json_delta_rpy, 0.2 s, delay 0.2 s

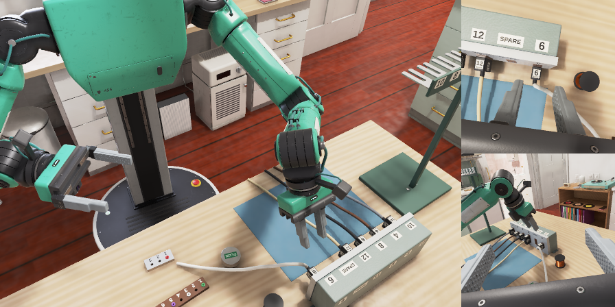R 528 -134 325, 55 83 -7, 83 -55 4, 110. L 709 215 168, 41 6 -91, 13 -99 -1, 36. Camera 1031 -127 840, -65 30 -70, 42 91 0

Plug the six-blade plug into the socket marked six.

{"done": true}
